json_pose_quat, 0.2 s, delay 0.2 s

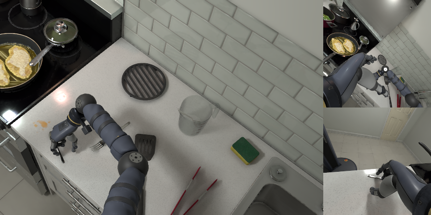R 533 -86 960, -30 -8 -95, -24 97 0, 28, tips 15 17 124, 15 76 125, 6 44 74, -10 40 66, -22 39 59. L 540 113 1337, -11 -95 -29, -97 4 25, 96, tips 15 12 123, 21 -106 124, 4 -106 125, -13 -107 122, -28 -104 102. Camera -71 -250 2300, 50 -14 -85, -7 -99 12
{"right": {"position": [0.533, -0.086, 0.960], "rotation": [0.156, 0.117, -0.981, 0.020], "gripper": 0.028, "thumb": [0.015, 0.017, 0.124], "index": [0.015, 0.076, 0.125], "middle": [0.006, 0.044, 0.074], "ring": [-0.010, 0.040, 0.066], "little": [-0.022, 0.039, 0.059]}, "left": {"position": [0.540, 0.113, 1.337], "rotation": [0.493, 0.607, -0.526, 0.334], "gripper": 0.096, "thumb": [0.015, 0.012, 0.123], "index": [0.021, -0.106, 0.124], "middle": [0.004, -0.106, 0.125], "ring": [-0.013, -0.107, 0.122], "little": [-0.028, -0.104, 0.102]}}

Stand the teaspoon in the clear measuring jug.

{"right": {"position": [0.559, -0.066, 0.982], "rotation": [0.124, 0.100, -0.987, 0.014], "ring": [-0.010, 0.040, 0.065], "little": [-0.021, 0.039, 0.059]}, "left": {"position": [0.540, 0.112, 1.337]}}
